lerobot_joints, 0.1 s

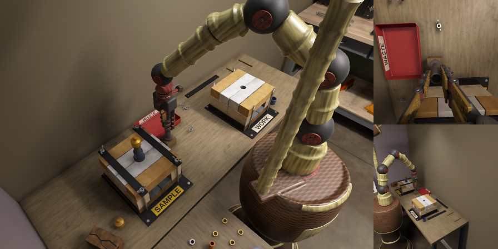R joints -46 11 35 92 0 42 -67, 407 394 135, 0 -1 -100, -92 -39 1, 25. Torso joints 276. Base. Camera -327 612 981, 62 -26 -74, -39 -92 0
{"j1.pos": -46.3, "j2.pos": 10.8, "j3.pos": 35.0, "j4.pos": 91.8, "j5.pos": -0.1, "j6.pos": 42.5, "j7.pos": -66.9, "grip.pos": 19, "t1.pos": 275.7, "forward.pos": 0.0, "left.pos": 0.0, "turn_left.pos": 0.0}

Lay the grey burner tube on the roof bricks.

{"j1.pos": -46.3, "j2.pos": 8.3, "j3.pos": 33.1, "j4.pos": 92.2, "j5.pos": -0.1, "j6.pos": 46.3, "j7.pos": -66.9, "grip.pos": 10, "t1.pos": 275.8, "forward.pos": 0.0, "left.pos": 0.0, "turn_left.pos": 0.0}
